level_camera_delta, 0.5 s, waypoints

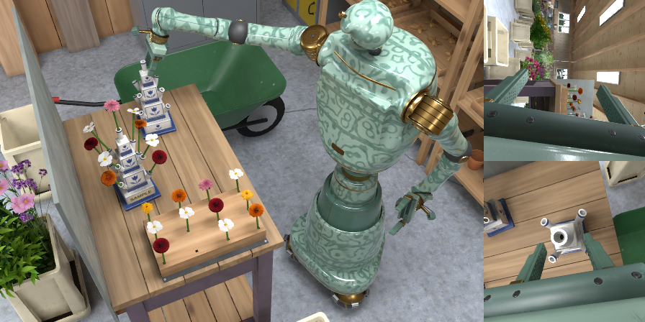R -383 1176 1513, -40 90 -16, -35 1 94, 60. L 527 1547 1057, -67 -17 -73, 4 -98 20, 110. Base. Camera 2330, -2 75 66, 100 3 0

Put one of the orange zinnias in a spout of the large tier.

R566485445503502502463 L500500500 B500500500
